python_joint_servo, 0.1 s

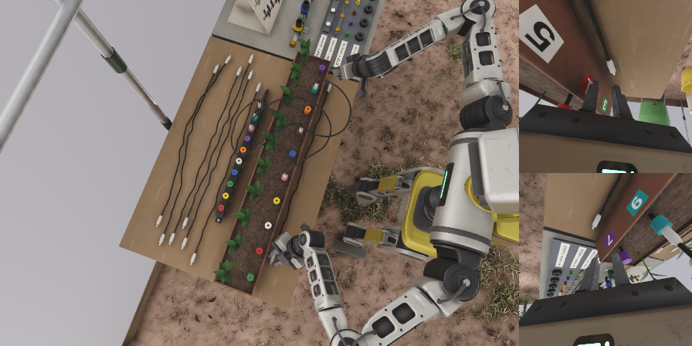R joints 99 75 -112 122 -125 75 -77, 437 -372 140, 41 -28 -87, 72 68 12, 24. L joints 90 56 -120 115 -136 81 -46, 443 336 64, 36 45 -82, -86 50 -11, 24. Torso joints 473. Base. Camera 520 276 1135, 7 -19 -98, -94 -33 0
right.servo_j([1.725, 1.309, -1.948, 2.126, -2.190, 1.310, -1.344])
right.gripper.move(0.024)
left.servo_j([1.575, 0.976, -2.088, 2.003, -2.366, 1.406, -0.800])
left.gripper.move(0.024)
torso.move(0.473)
base.move(0.000, 0.000, 0.000)

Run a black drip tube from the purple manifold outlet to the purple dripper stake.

right.servo_j([1.597, 1.215, -2.007, 2.086, -2.396, 1.289, -1.147])
left.servo_j([1.581, 0.953, -2.138, 1.983, -2.381, 1.371, -0.766])
torso.move(0.471)
